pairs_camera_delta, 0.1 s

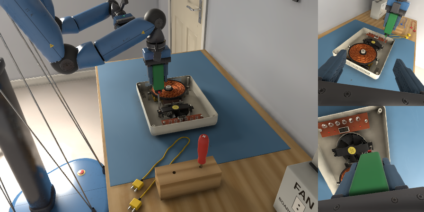R -5 -105 1024, 4 82 57, -97 16 -17, 46. L -115 -340 1253, 55 71 -44, -82 35 -45, 94. Base. Camera 690, -3 -82 -57

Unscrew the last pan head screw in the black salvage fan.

R: position x=+0 y=+5 z=+4 rotation rx=+0.0 ry=-0.2 rz=+0.2 grip=-10 | L: position x=+2 y=+1 z=+0 rotation rx=+0.0 ry=-0.1 rz=+0.1 | base forward=+0 left=+0 turn_left=+0.0
